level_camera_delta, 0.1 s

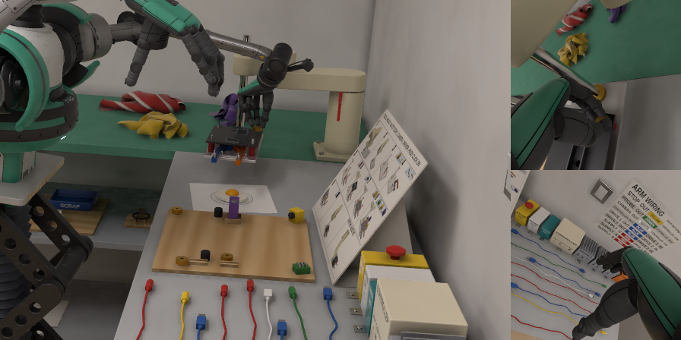R -96 257 1174, 1 100 0, 100 -1 -7, 96, tips 15 -12 123, 21 106 124, 4 106 125, -13 107 122, -28 104 102. L 50 574 2194, 1 100 0, 53 0 -85, 6, tips 26 -38 123, 23 -58 124, 6 -60 124, -10 -43 56, -22 -42 51. Base. Camera 713, 2 31 95, 100 -8 0

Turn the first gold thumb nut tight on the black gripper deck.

R502500501500500500500t500500500i500500500m500500500r500500500l500500500 L502504501499508501494t492484494i499507498m500508496r500500499l501501501 B500500500
